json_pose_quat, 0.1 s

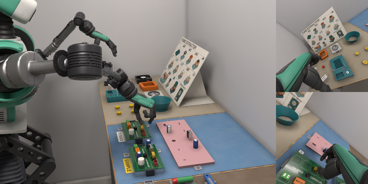R 522 -154 63, -1 0 -100, 99 -17 -1, 9, tips 13 30 124, 15 64 125, 7 44 74, -10 40 66, -22 39 59. L 475 333 234, 0 0 -100, -100 0 0, 96, tips 15 12 123, 21 -106 124, 4 -106 125, -13 -107 122, -28 -104 102. Base. Camera 141 -1266 622, 28 89 -35, 95 -32 -4
{"right": {"position": [0.522, -0.154, 0.063], "rotation": [0.004, -0.765, -0.643, 0.001], "gripper": 0.009, "thumb": [0.013, 0.030, 0.124], "index": [0.015, 0.064, 0.125], "middle": [0.007, 0.044, 0.074], "ring": [-0.010, 0.040, 0.066], "little": [-0.022, 0.039, 0.059]}, "left": {"position": [0.475, 0.333, 0.234], "rotation": [0.000, -0.707, 0.707, -0.001], "gripper": 0.096, "thumb": [0.015, 0.012, 0.123], "index": [0.021, -0.106, 0.124], "middle": [0.004, -0.106, 0.125], "ring": [-0.013, -0.107, 0.122], "little": [-0.028, -0.104, 0.102]}, "base": [0.000, 0.000, 0.000]}

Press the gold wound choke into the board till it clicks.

{"right": {"position": [0.522, -0.157, 0.056], "rotation": [0.001, -0.767, -0.642, 0.002], "thumb": [0.018, 0.030, 0.125], "index": [0.015, 0.065, 0.125], "middle": [0.006, 0.044, 0.074], "little": [-0.021, 0.039, 0.059]}, "left": {"position": [0.478, 0.332, 0.233], "rotation": [0.000, -0.707, 0.707, 0.000]}}
